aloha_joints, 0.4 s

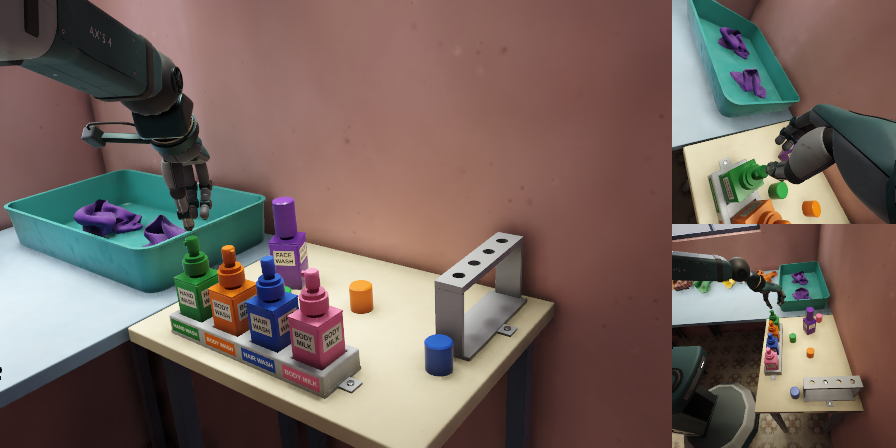R joints -33 12 99 32 0, 527 318 975, 0 0 -100, 84 54 0, 28, tips 16 25 125, 23 69 125, 7 69 125. Torso joints 469. Base. Camera 7 -395 1269, 71 61 -35, 63 -78 -7
[-0.570, 0.209, 1.734, 0.550, 0.005, 0.29, 0.016, 0.025, 0.125, 0.023, 0.069, 0.125, 0.007, 0.069, 0.125, 0.469, 0.000, 0.000, 0.000]

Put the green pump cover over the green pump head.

[-0.571, 0.201, 1.711, 0.581, 0.005, 0.30, 0.015, 0.026, 0.124, 0.023, 0.069, 0.125, 0.007, 0.069, 0.125, 0.469, 0.000, 0.000, 0.000]
